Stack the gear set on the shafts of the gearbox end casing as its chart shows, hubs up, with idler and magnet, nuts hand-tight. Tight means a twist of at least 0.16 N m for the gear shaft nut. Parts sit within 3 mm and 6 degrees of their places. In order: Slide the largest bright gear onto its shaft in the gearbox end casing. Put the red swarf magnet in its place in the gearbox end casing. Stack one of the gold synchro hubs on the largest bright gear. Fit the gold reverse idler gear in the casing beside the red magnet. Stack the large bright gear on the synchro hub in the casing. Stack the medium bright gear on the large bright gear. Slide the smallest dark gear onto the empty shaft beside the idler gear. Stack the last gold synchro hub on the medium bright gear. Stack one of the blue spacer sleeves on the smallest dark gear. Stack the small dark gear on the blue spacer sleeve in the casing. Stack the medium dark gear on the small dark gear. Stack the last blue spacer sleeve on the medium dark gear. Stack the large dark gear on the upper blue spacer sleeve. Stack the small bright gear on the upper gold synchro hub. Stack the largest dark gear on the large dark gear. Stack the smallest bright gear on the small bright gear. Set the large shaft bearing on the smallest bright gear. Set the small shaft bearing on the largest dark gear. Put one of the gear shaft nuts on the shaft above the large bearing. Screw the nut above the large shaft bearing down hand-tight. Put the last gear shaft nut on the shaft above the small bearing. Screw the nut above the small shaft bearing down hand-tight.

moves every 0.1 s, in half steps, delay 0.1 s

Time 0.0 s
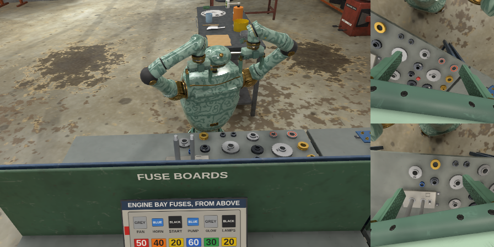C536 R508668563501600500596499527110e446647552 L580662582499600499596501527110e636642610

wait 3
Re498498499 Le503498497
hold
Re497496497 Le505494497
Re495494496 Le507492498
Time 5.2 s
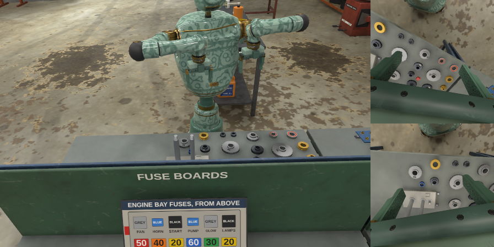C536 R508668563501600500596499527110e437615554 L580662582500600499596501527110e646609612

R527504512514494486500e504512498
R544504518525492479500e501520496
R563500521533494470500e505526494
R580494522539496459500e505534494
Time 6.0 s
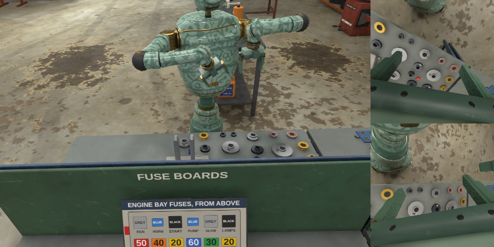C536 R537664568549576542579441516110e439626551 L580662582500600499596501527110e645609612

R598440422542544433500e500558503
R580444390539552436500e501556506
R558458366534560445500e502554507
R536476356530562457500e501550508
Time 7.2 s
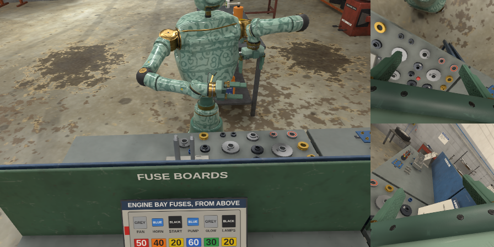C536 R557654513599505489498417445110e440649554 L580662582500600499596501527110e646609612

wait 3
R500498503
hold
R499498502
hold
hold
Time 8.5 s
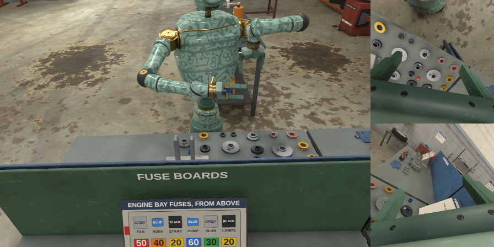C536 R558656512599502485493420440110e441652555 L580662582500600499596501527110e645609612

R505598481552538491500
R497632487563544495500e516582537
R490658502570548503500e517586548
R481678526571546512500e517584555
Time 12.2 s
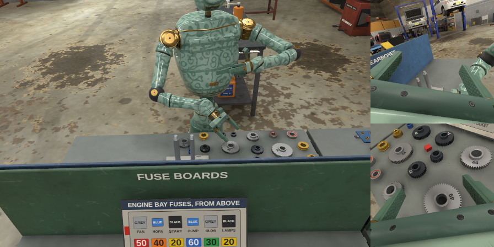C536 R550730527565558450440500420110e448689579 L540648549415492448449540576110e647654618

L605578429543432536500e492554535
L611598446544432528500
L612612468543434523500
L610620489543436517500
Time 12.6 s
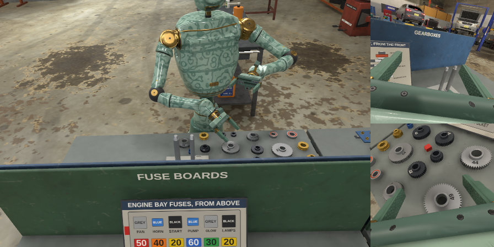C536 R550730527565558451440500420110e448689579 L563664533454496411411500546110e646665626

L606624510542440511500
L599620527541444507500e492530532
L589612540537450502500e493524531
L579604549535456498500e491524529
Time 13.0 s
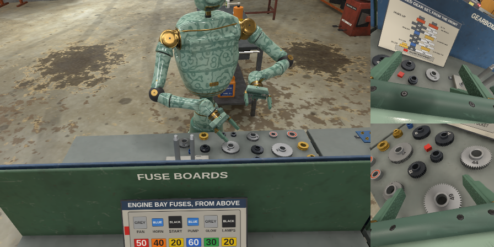C536 R550730527565558451440500420110e448689579 L586691534496523403402482500110e644673634

L570594557534460497500e491522529
L561580558529464496500e492520525
L551566558528470494500e492516522
L541554551524476493500e493514518
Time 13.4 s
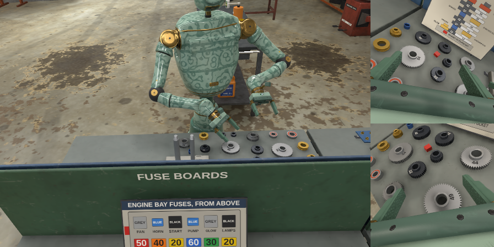C536 R550730527565558451440500420110e448689579 L602711546524545414406488467110e643677640

L533542545518480494500
L525532536515486494500
L517520527511490496500
L509512515507494498500
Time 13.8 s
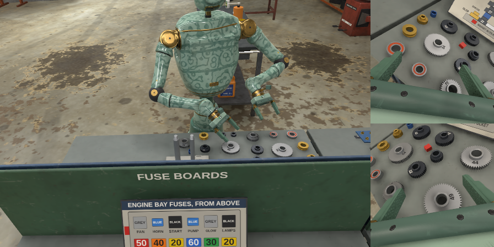C536 R550730527565558451440500420110e448689579 L610721556538555426412498453110e642680644

L502504507
hold
hold
hold
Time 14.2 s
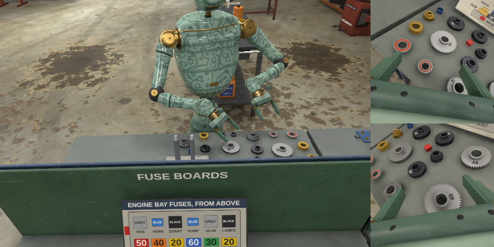C536 R550730527565558450440500420110e448689579 L611722558540557429413500451110e641680645

B502504501
B507510504
B513517507
B517525509
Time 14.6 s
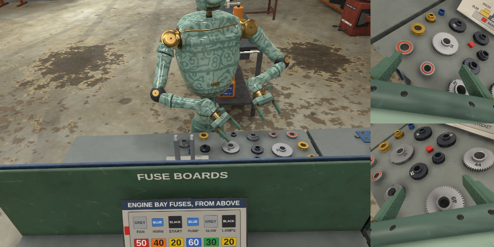C536 R554729526566557451440500420110e451689577 L614722558541557429413500450110e644680645

B521531511
B524536513
B526539515
B528541515
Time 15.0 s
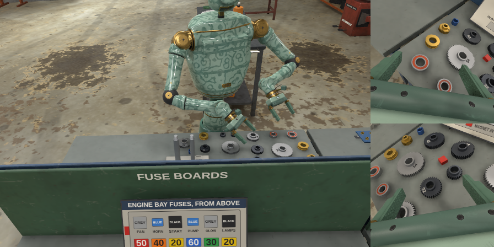C536 R576730522567557453443500418110e469689570 L635722556544557431415500447110e659680644

B528541515
B527541515
B526538515
B523534513
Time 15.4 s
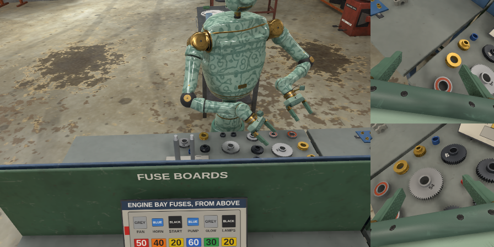C536 R606730518570558457448500415110e499689559 L663723554547557433418500443110e685680644

B520529511
B515522508
B510515505
hold
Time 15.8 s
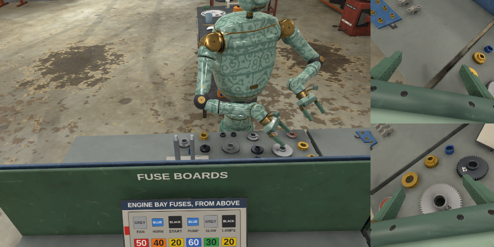C536 R621730516571558459450500414110e513689554 L677723554549557434420500440110e697680644

hold
hold
hold
hold
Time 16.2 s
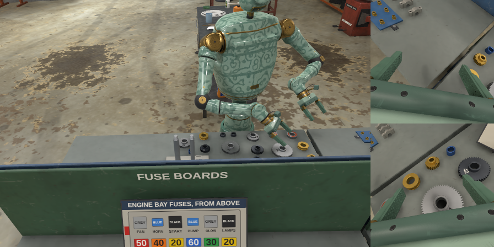C536 R620730516571557459450500413110e513689554 L677722554549557434420500440110e697680644

hold
hold
R493520499500500500460
R488544498500500500460
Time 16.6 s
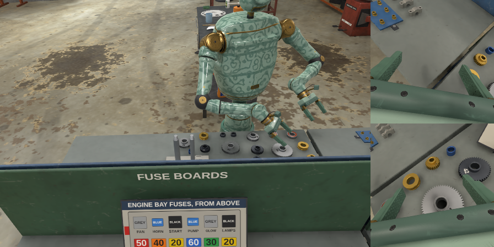C536 R621730516571557459450500413110e513689554 L677722554549557434420500440110e697680644

R486560499500500500460
R486564499498500499482
R490554500
R497538500500500500500
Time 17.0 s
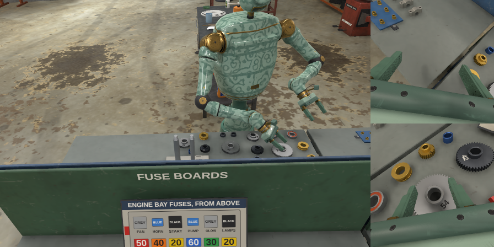C536 R617744515571557459450500413060e513691558 L677722554549557434420500440110e697680644

R500518500
R499506502
hold
hold
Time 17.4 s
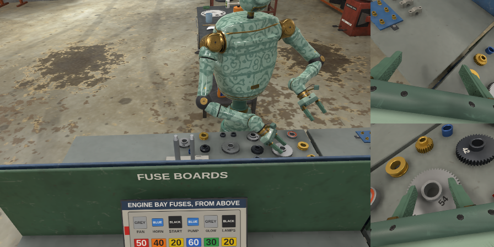C536 R617747515571557459450500413060e514693559 L677722554549557434420500440110e697680644

R500498500
hold
R501498498
hold
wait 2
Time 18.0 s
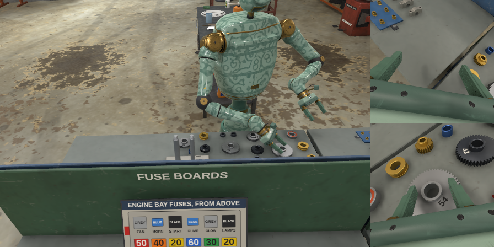C536 R618747515571557459450500413060e515693559 L677722554549557434420500440110e697680644

R500498500500500500460
R500498500500500500460
R500500500500500500460
R498500499500500500461
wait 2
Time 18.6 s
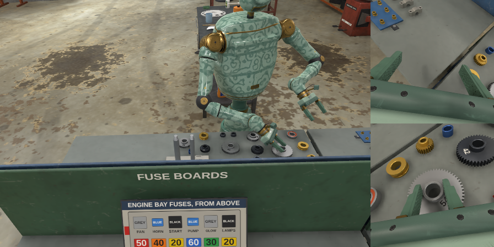C536 R618747515571557459450500413040e515692559 L677722554549557434420500440110e697680644

R498486499
R498460499
R487432500500504497500e473490496
R468414505500510497500
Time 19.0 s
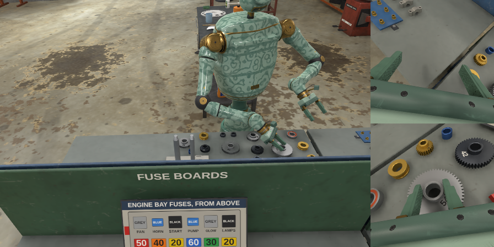C536 R617742515570558459450500414039e513691557 L677723554549557434420500440110e697680644

R439418512498518499500
R416434514497526497500
R403450511498532496500
R404456507498532496500
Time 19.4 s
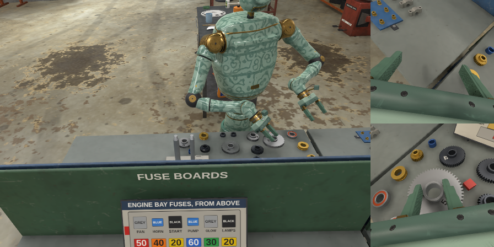C536 R602728518562559448437499423039e500690562 L677722554549557434420500440110e697680644

R401454501500532497500e437492549
R399454494500532497500
R399452487497532497500
R399450481497534497500
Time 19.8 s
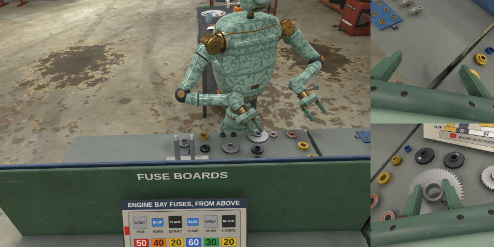C536 R580720518549558435420500440039e486688572 L677722554549557434420500440110e697680644

R403450477498534499500
R404450472497532500500
R402448471497532500500
R403448470498532499500
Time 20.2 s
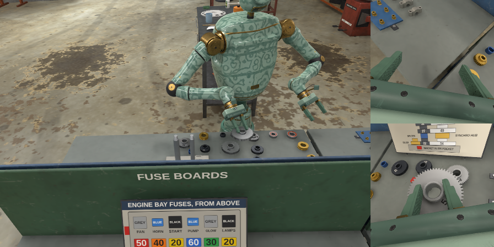C536 R558710513531558425408500461039e474680576 L677722554549557434420500440110e697680644

R402448468496532499500
R403448470496532499500e461446507
R400448470497532500500
R399448471497532500500
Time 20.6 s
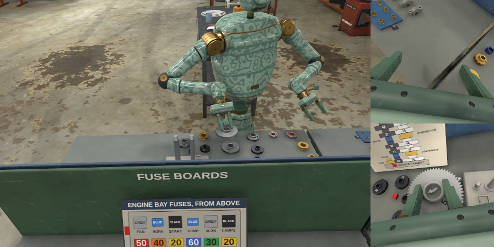C536 R537700506513558420401501484039e464668577 L677722554549557434420500440110e697680644

R399448471497534500500
R399446471496534502500e473442514
R401450473496532502500e484482536
R395454476496534502500e490512546
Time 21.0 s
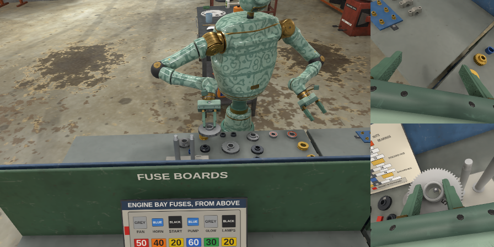C536 R516691500494558419400500508039e456652578 L677722554549557434420500440110e697680644

R391460478496534502500
R393468479497532500500
R396474482499532502500
R405482487497530503500
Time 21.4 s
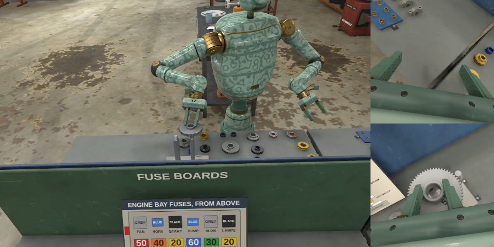C536 R493685495475559423405501532039e455655588 L677722554549557434420500440110e697680644

R418488490496526502500
R438494493497518500500
R463494498499512502500
hold
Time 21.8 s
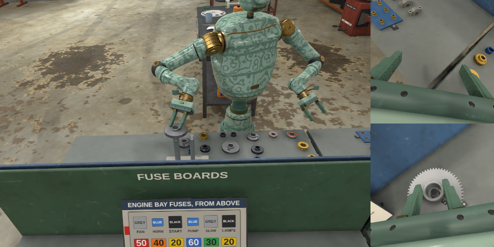C536 R476685492461558429412500548039e455657591 L677722554549557434420500440110e697680644

R499490502
hold
R500492503497500500500
hold
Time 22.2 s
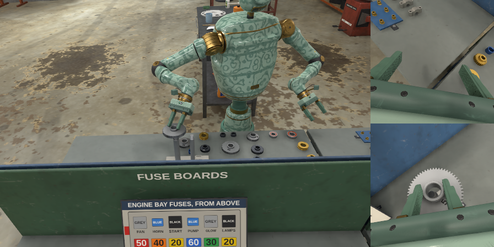C536 R476684492461558429412500548039e455657591 L677722554549557434420500440110e697680644

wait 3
R503492503
hold
hold
R502494504
hold
R502496501
R505508491497500503500
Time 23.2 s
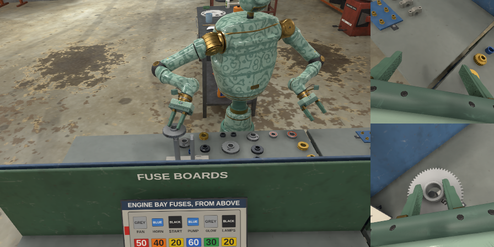C536 R476684492461558428412500548039e455657591 L677722554549557434420500440110e697680644

R510524482
R509534486
R505540497
R503546503
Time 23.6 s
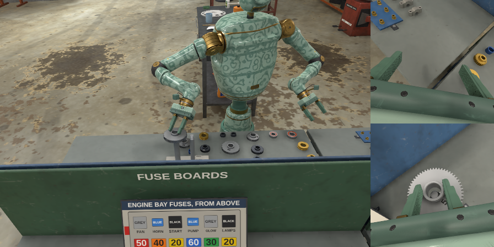C536 R477690489460557428412500548039e455656587 L677722554549557434420500440110e697680644

R503558505
R503588505
R503606500503500497500
R503604500
